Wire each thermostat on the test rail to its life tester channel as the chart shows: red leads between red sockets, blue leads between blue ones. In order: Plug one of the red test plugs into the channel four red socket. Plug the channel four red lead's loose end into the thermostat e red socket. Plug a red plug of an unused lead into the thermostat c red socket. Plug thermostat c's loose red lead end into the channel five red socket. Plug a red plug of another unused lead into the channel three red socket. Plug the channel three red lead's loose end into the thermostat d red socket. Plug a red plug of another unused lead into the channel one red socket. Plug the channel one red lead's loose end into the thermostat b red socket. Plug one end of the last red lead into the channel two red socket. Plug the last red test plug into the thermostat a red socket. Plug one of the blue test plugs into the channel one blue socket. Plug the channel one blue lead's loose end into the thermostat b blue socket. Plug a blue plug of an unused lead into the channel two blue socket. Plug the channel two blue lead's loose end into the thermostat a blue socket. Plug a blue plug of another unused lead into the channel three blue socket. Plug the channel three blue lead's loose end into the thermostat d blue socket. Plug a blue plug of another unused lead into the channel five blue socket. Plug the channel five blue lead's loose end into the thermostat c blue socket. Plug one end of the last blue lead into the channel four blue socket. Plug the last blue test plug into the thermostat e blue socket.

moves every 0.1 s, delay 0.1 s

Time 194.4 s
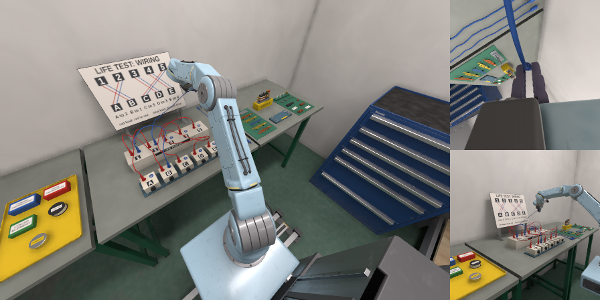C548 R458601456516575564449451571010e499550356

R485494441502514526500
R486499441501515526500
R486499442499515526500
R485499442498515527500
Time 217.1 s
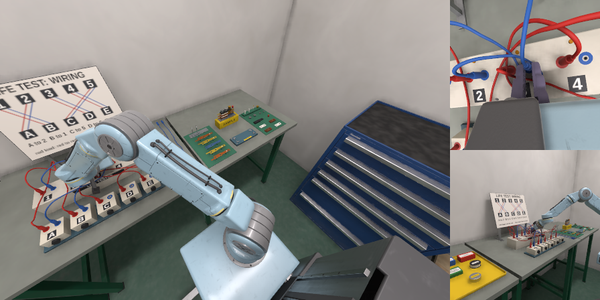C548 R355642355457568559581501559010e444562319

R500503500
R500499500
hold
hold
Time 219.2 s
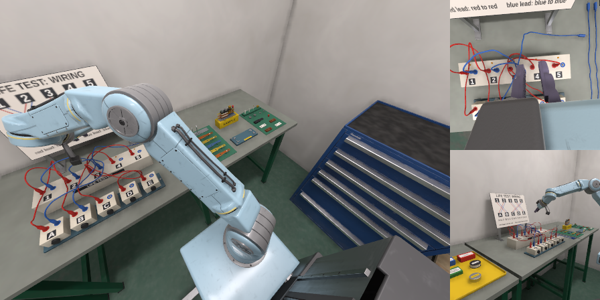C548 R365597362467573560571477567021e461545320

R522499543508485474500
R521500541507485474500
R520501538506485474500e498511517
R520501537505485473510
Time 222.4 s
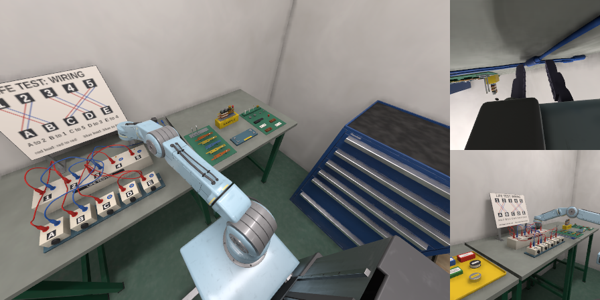C548 R401660426537571560416499554031e446599351

hold
R500502501
R500502500500499500469
hold
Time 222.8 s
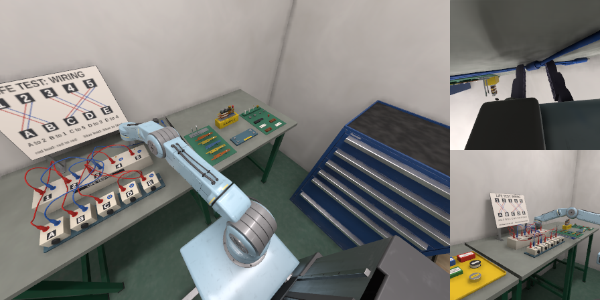C548 R401661427536571560415499553027e446599352

R500502500500500500500
R500502500
hold
hold
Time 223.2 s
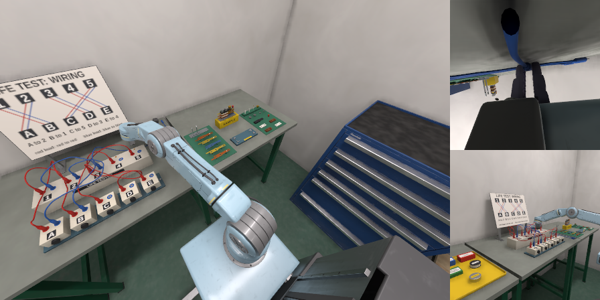C548 R401661427536571560415498553010e446599352

hold
hold
R497490496
R494476491
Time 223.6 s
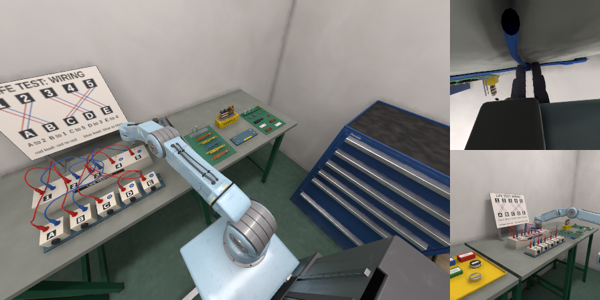C548 R401660426537571560415499553010e446598351

R494462489501501502500
R495455490502503505500
R497447493503506510500e510464494
R497442495505508515500e515461495
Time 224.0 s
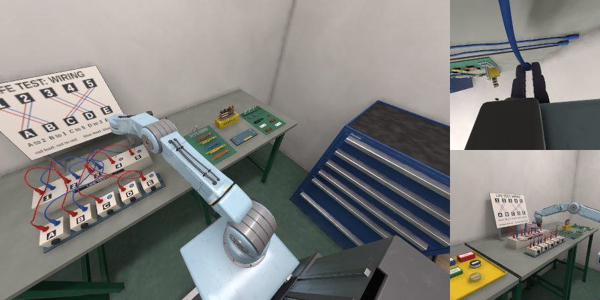C548 R399640422533572561418490556010e448585348

R499440497507511519500e517461495
R498443496507513522500
R498446493506514524500
R499451488505514525500
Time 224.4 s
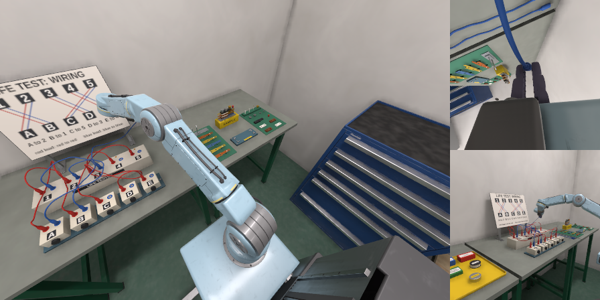C548 R398615420521575563438460568010e456568345

R499458479504514525500
R499466470503514525500
R499477464502515525500
R499486460501515525500
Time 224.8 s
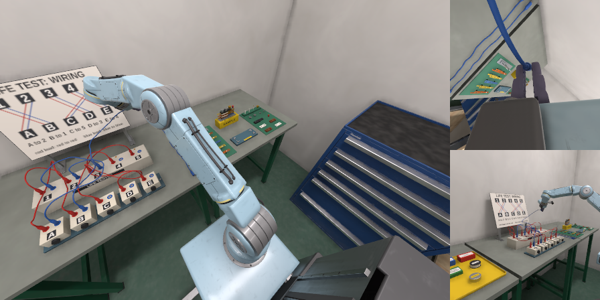C548 R398600408505576564474439575010e466551337

R499492457500515525500
R499496456498515526500
R499498457497515525500e521477482
R499498456496515525500
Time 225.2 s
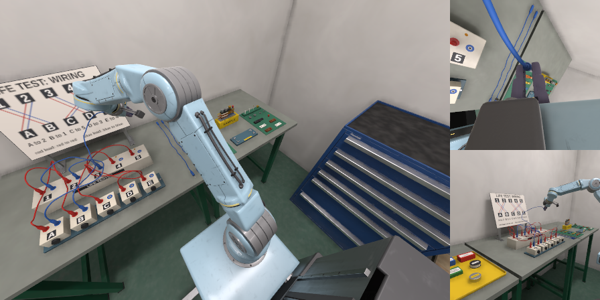C548 R397597389490576564516438577010e476539328

R499498455496515525500
R499498453495515525500
R499499450493515525500
R500499449492515524500
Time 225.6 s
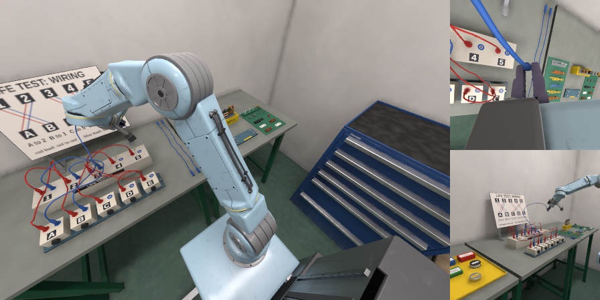C548 R397597368475574562554457573010e483530317

R500501447492514523500
R499505445492513522500
R499515449492511519500
R500527455492509516500
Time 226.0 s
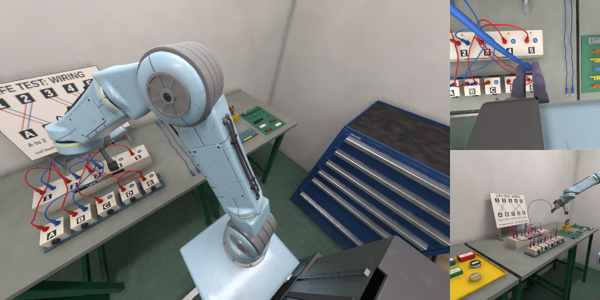C548 R397600345463571560576487563010e487526306

R500540467494506511500e487505499
R500552481497503506500
R499557492498502503500
R499552497
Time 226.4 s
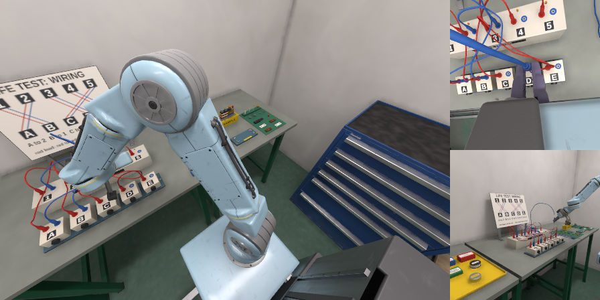C548 R397620335458570558581499559010e478530307

R500544499
R501537500
R501527500
R500518500
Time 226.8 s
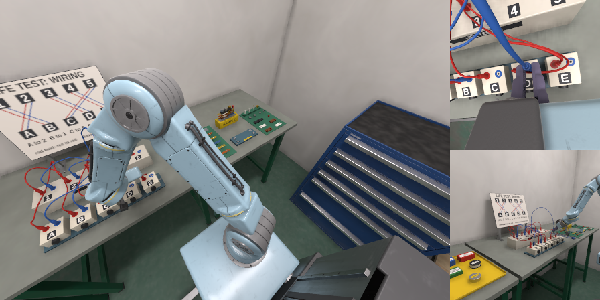C548 R397637335458570558581500558010e468537312

R499511500
hold
R500501500
hold
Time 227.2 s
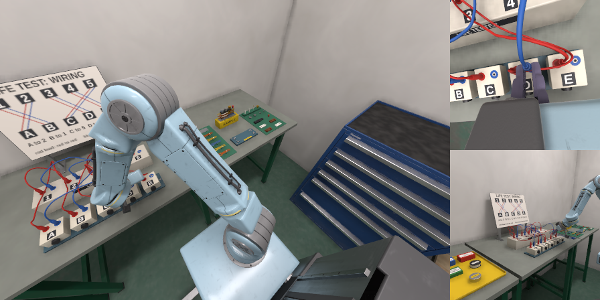C548 R397640335458570558581500558010e466538313

hold
hold
hold
R499500500
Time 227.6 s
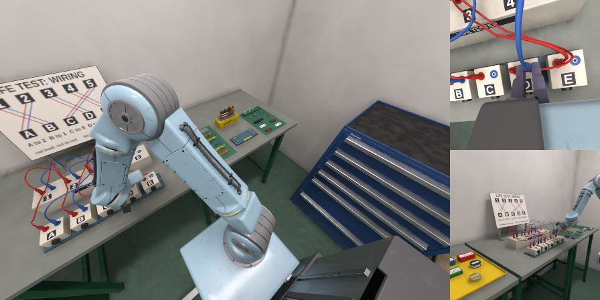C548 R397640335458570558581500558010e466538313

hold
hold
R500506501500500501500
R501511501500500502500
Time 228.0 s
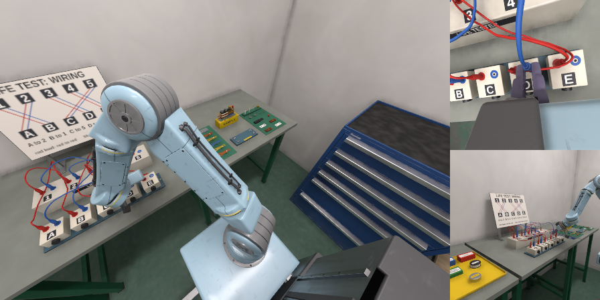C548 R396640335458570558581500558010e465539313

R501512501500500502500
R500510501
R500508501
R500508500
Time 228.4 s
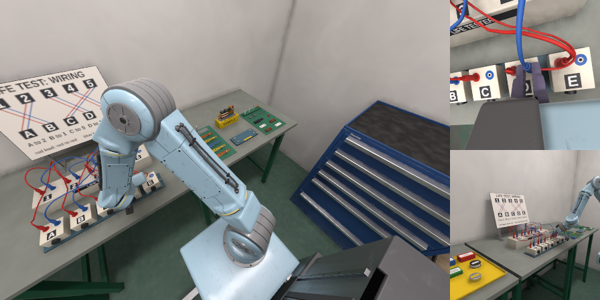C548 R397645335457569558581502558010e463541315

R500508500
R500508500
hold
hold
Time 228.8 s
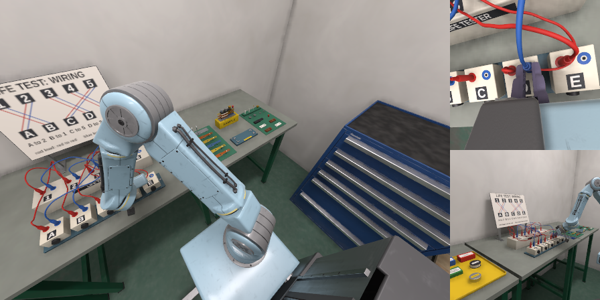C548 R397647335457569558581502559010e461543315

hold
R499505500
R499508500
R499510501
R499512501
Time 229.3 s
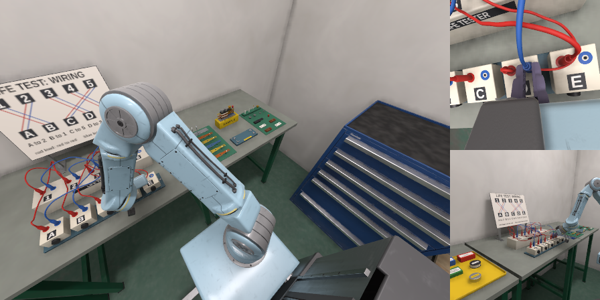C548 R396648335456568559581502558010e460544316

hold
R499508500
R499505500
R499501500
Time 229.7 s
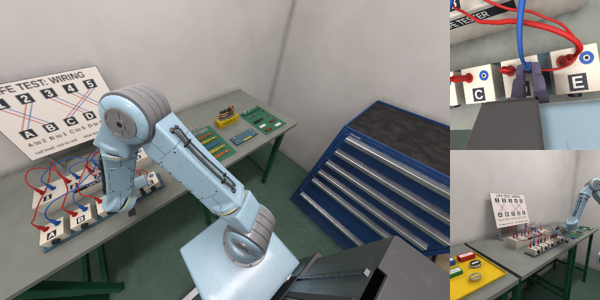C548 R397648335456568559581502558010e459544316

hold
R500501500
hold
hold
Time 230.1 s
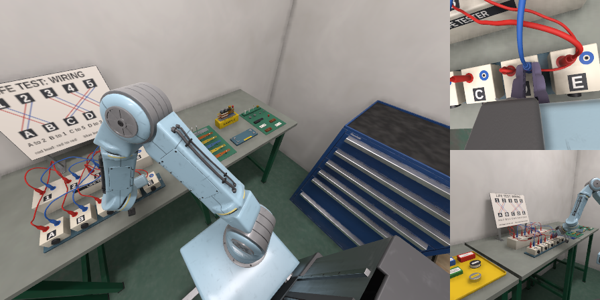C548 R397648335457569558581502558010e460544316

R499498500
R499494500
R500491500
R500489499
R501487498
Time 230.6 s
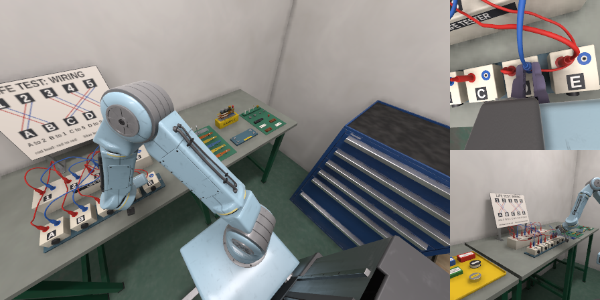C548 R397646335457569558581502559010e463542315

R503485496
R505481495
R505478494
R505477493
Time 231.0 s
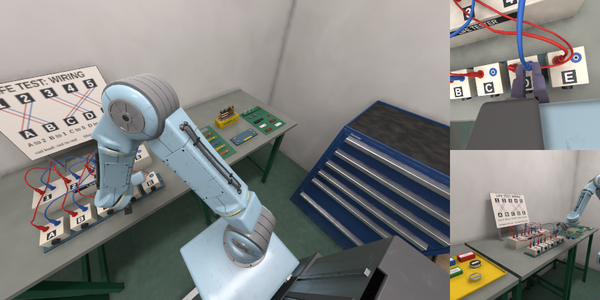C548 R398638333457569558581502559010e469536311

R504477493
R503482495
R502487497
R501493499
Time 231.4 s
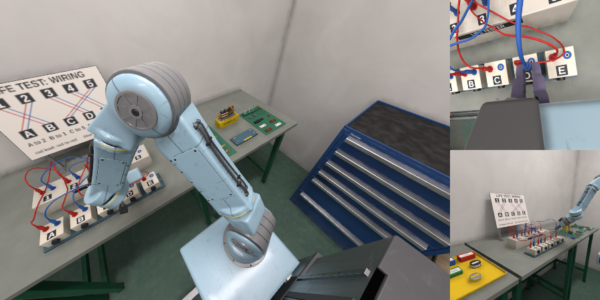C548 R400629330457569558581502559010e475532308

R501497500
R500499500
hold
hold
